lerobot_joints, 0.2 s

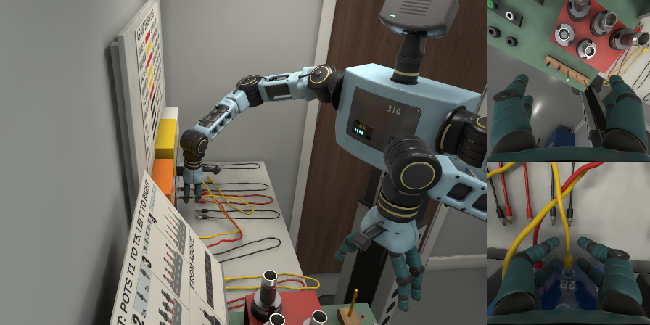R joints 42 69 -63 90 67 -75 -41, 443 -436 911, -1 -12 -99, 46 88 -11, 25, tips 19 -20 131, 19 21 131, -19 21 131, -19 -21 131. L joints 80 56 -63 102 -92 109 -46, 471 270 1175, 0 0 -100, 0 -100 0, 112, tips 19 66 131, 19 -66 131, -19 -66 131, -19 66 131. Torso joints 824. Base. Camera 952 484 1646, -54 -68 -49, -80 60 5
{"right_j1.pos": 42.5, "right_j2.pos": 68.7, "right_j3.pos": -62.8, "right_j4.pos": 90.2, "right_j5.pos": 67.2, "right_j6.pos": -75.0, "right_j7.pos": -40.7, "right_grip.pos": 22, "right_thumb_x.pos": 18.6, "right_thumb_y.pos": -20.4, "right_thumb_z.pos": 131.3, "right_index_x.pos": 18.6, "right_index_y.pos": 20.6, "right_index_z.pos": 131.0, "right_middle_x.pos": -18.6, "right_middle_y.pos": 20.6, "right_middle_z.pos": 130.9, "right_ring_x.pos": -18.6, "right_ring_y.pos": -21.1, "right_ring_z.pos": 131.0, "left_j1.pos": 80.3, "left_j2.pos": 56.3, "left_j3.pos": -63.1, "left_j4.pos": 102.0, "left_j5.pos": -91.5, "left_j6.pos": 109.4, "left_j7.pos": -45.8, "left_grip.pos": 100, "left_thumb_x.pos": 18.6, "left_thumb_y.pos": 66.1, "left_thumb_z.pos": 131.0, "left_index_x.pos": 18.6, "left_index_y.pos": -66.1, "left_index_z.pos": 131.0, "left_middle_x.pos": -18.6, "left_middle_y.pos": -66.1, "left_middle_z.pos": 131.0, "left_ring_x.pos": -18.6, "left_ring_y.pos": 66.1, "left_ring_z.pos": 131.0, "t1.pos": 824.5, "forward.pos": 0.0, "left.pos": 0.0, "turn_left.pos": 0.0}

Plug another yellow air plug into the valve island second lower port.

{"right_j1.pos": 40.3, "right_j2.pos": 70.2, "right_j3.pos": -63.5, "right_j4.pos": 93.1, "right_j5.pos": 63.3, "right_j6.pos": -70.5, "right_j7.pos": -37.0, "right_grip.pos": 21, "right_thumb_x.pos": 18.6, "right_thumb_y.pos": -18.0, "right_thumb_z.pos": 131.3, "right_index_x.pos": 18.6, "right_index_y.pos": 18.2, "right_index_z.pos": 130.9, "right_middle_x.pos": -18.6, "right_middle_y.pos": 18.2, "right_middle_z.pos": 130.9, "right_ring_x.pos": -18.6, "right_ring_y.pos": -18.5, "right_ring_z.pos": 131.0, "left_j1.pos": 80.3, "left_j2.pos": 56.3, "left_j3.pos": -63.1, "left_j4.pos": 102.0, "left_j5.pos": -91.5, "left_j6.pos": 109.4, "left_j7.pos": -45.8, "left_grip.pos": 100, "left_thumb_x.pos": 18.6, "left_thumb_y.pos": 66.1, "left_thumb_z.pos": 131.0, "left_index_x.pos": 18.6, "left_index_y.pos": -66.1, "left_index_z.pos": 131.0, "left_middle_x.pos": -18.6, "left_middle_y.pos": -66.1, "left_middle_z.pos": 131.0, "left_ring_x.pos": -18.6, "left_ring_y.pos": 66.2, "left_ring_z.pos": 131.0, "t1.pos": 824.5, "forward.pos": 0.0, "left.pos": 0.0, "turn_left.pos": 0.0}
